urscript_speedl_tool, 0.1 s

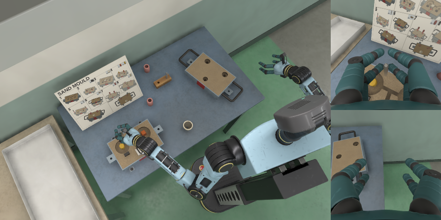R 569 1240 738, -40 61 68, 86 0 51, 75, tips 19 -46 131, 19 46 131, -19 46 131, -19 -46 131. L -233 1283 357, -71 52 48, 56 -1 83, 6, tips 19 11 131, 19 -11 131, -19 -12 131, -19 12 132. Base. Camera 2324, 0 94 35, 100 0 0

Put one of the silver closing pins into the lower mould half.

speedl(in_tool([0.001, -0.003, -0.001, 0.00, 0.00, 0.00]), a=5) # right
rq_move(83) # right
set_thumb([0.000, 0.000, 0.000]) # right
set_index([0.000, 0.000, 0.000]) # right
set_middle([0.000, 0.000, 0.000]) # right
set_ring([0.000, 0.000, 0.000]) # right
speedl(in_tool([-0.012, -0.230, 0.003, 0.31, -0.02, -0.15]), a=5) # left
rq_move(240) # left
set_thumb([0.000, 0.000, 0.000]) # left
set_index([0.000, 0.000, 0.000]) # left
set_middle([0.000, 0.000, 0.000]) # left
set_ring([0.000, 0.000, 0.000]) # left
set_base([0.000, 0.000, 0.00])
